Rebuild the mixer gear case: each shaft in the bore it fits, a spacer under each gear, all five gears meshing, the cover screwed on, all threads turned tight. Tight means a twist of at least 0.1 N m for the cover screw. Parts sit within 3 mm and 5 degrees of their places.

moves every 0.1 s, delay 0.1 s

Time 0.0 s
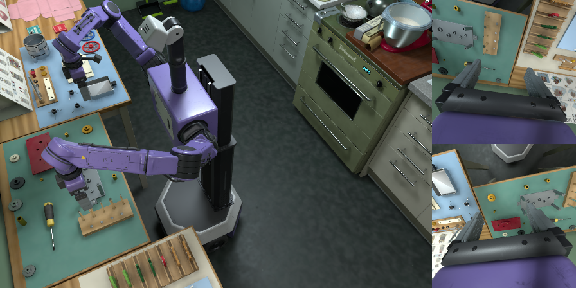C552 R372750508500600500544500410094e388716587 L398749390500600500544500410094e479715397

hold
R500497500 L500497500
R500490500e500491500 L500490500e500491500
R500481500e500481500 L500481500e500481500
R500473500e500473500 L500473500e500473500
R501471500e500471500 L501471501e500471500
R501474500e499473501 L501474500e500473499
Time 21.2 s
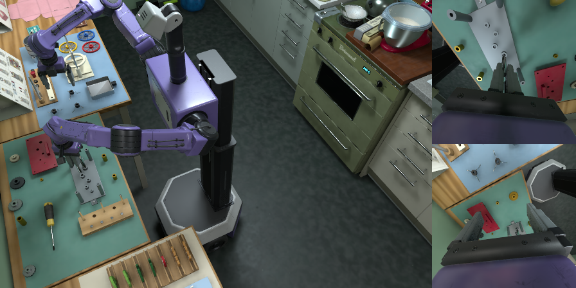C552 R338764531500600500598500519094e390707596 L361801455500600500400500506009e432718421

L500514500
L500510500
hold
hold
hold
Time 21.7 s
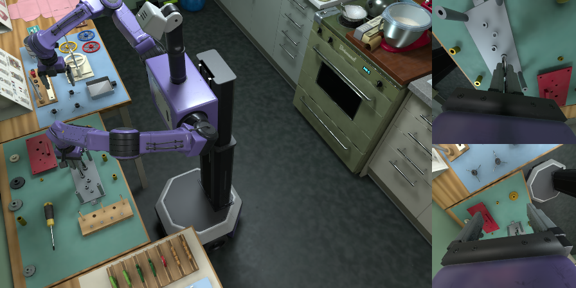C552 R338764531500600500598500519094e390707596 L361807455500600500400500506009e431721420

hold
L500502500
L500504500
L500506500
L500505499
L501504499
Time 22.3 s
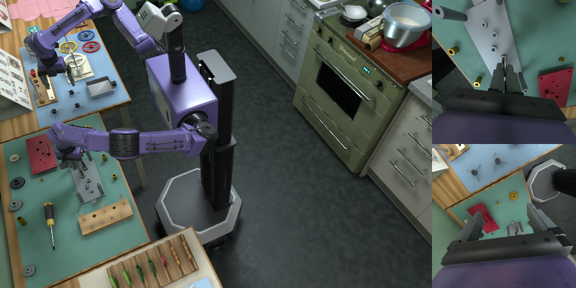C552 R338764531500600500598500519094e390707596 L361808455500600500400500506009e431722420

hold
hold
L500500500
hold
hold
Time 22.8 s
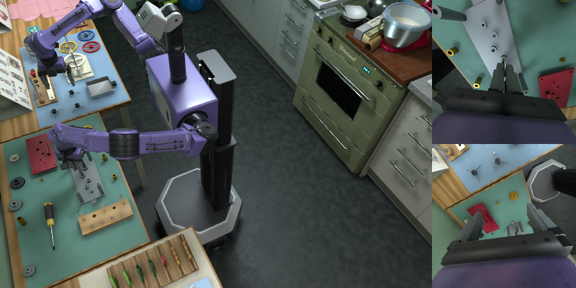C552 R338764531500600500598500519094e390707596 L361809455500600500400500506009e431722420

L500500500500500500513
hold
hold
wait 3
L500492500
L501483499500500500503
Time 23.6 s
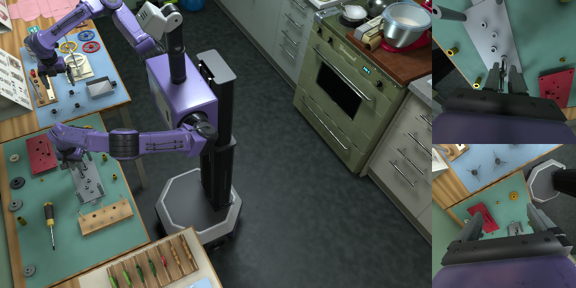C552 R338764531500600500598500519094e390707596 L361809455500600500400500506022e430722420

L502470495500499500500
L504464488500497500500
L507469472500492500500
L511480457500487500500e522489476
L515491444500484500500
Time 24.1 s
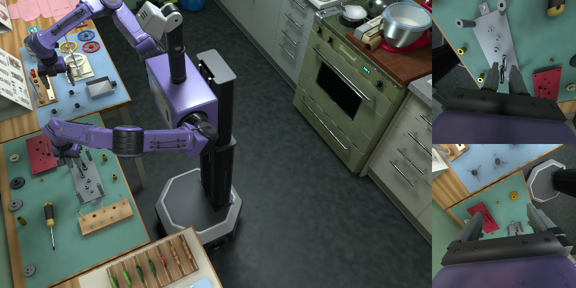C552 R338764531500600500598500519094e390707596 L362797450500600500400500501025e435716418

L517497438500482500500
L517500436500481500500
L517501436500481499500
L517501436500481499500
L517502437500482499500e524504476
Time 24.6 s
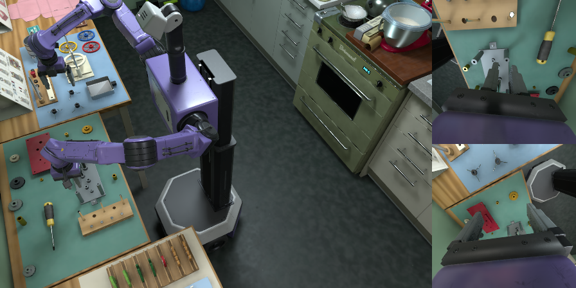C552 R338764531500600500598500519094e390707596 L369796424500600501403500475025e446714406

L515506444500484500500
L513511454499487500500
L508514471499491500500
L504513485
L501509495
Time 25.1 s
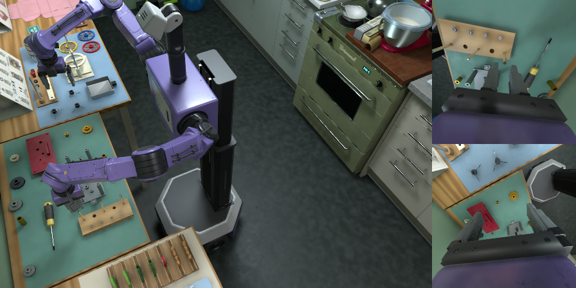C552 R338764530500600500598500519094e390707596 L374800404499600500410500456025e453716398

hold
hold
hold
L500504501
L500508501
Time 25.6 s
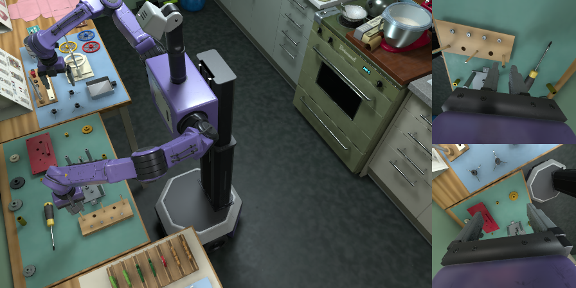C552 R338764531500600500598500519094e390707596 L374801404500600500410500456025e453717398

L500515501
L500520500
L500520499
L500516499
L500509500
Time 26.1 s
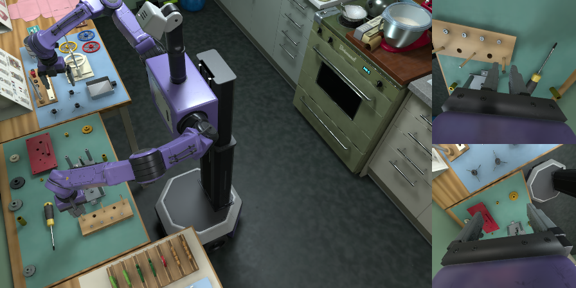C552 R338764531500600500598500519094e390707596 L374808404500600500410500456025e451719398

hold
hold
L501500500
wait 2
L500500500500500500474
hold
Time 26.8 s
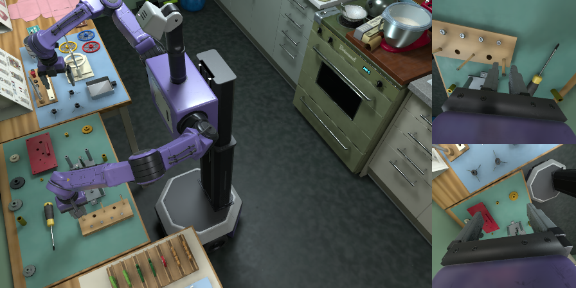C552 R338764531500600500598500519094e390707596 L374810404500600500410500456025e451720398

hold
hold
L500496500
L500488500
L500476502
L500462505e509487502
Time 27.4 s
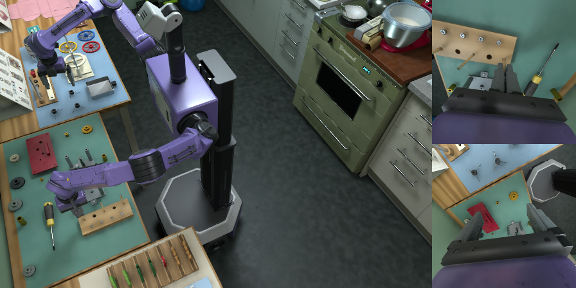C552 R338764531500600500598500519094e390707596 L374808404500600500410500456007e451719398

L499454515
L497454528
L495460541
L493467550
L492476556
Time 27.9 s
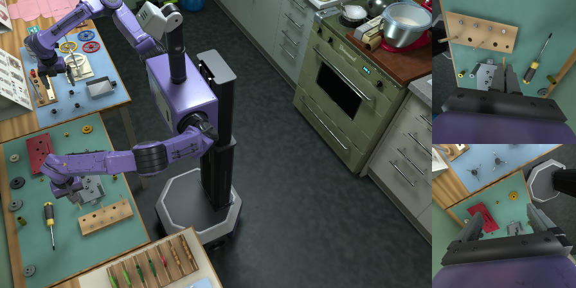C552 R338764530500600500598500519094e390707596 L374792411499600500410499456007e453712401

L492489559
L492503559e481495524
L493516558e477501523
L493525554501500500500
L494530548
